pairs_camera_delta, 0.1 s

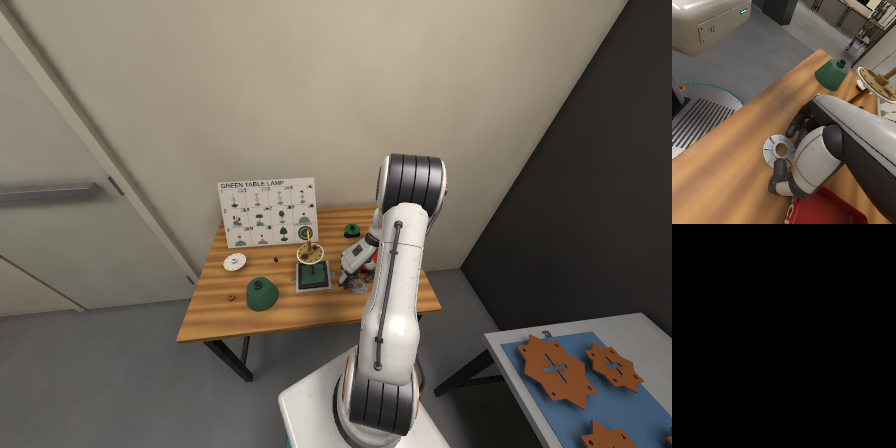R 92 242 890, 14 80 58, -94 29 -17, 28, tips 23 32 154, 23 101 156, 9 62 104, -14 58 91, -30 56 82. Camera 797, 0 -73 -68

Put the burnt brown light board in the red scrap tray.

position x=+0 y=-18 z=-16 rotation rx=-0.1 ry=+0.0 rz=+0.0 grip=-2 thumb thumb_x=+0 thumb_y=+3 thumb_z=+0 index index_x=+1 index_y=-3 index_z=+0 middle middle_x=+0 middle_y=+0 middle_z=+1 ring ring_x=+0 ring_y=+0 ring_z=+1 little little_x=+1 little_y=+0 little_z=+1
